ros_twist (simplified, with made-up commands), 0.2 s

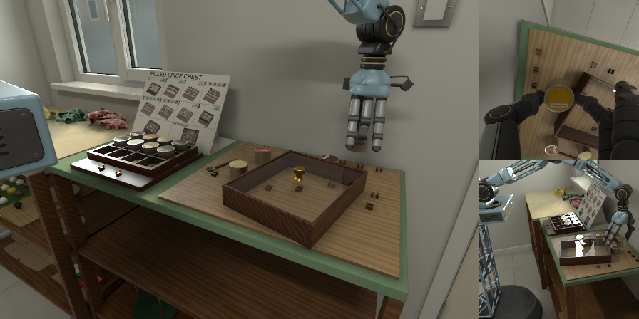R 878 -231 142, -3 -2 -100, -93 -38 4, 49, tips 0 -37 175, 30 108 170, 0 35 177, -30 100 175. Base. Camera 94 -457 381, 69 60 -40, 66 -76 0

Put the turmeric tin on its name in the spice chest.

twist: {linear: {x: -0.152, y: 0.232, z: 0.003}, angular: {x: 0.01, y: 0.00, z: 0.48}}
gripper: {position: 0.034}
thumb: {thumb_x: 0.000, thumb_y: 0.000, thumb_z: 0.000}
index: {index_x: 0.000, index_y: -0.005, index_z: 0.004}
middle: {middle_x: 0.000, middle_y: 0.000, middle_z: 0.000}
ring: {ring_x: 0.000, ring_y: 0.000, ring_z: 0.000}
cmd_vel: {linear: {x: 0.000, y: 0.000}, angular: {z: 0.00}}
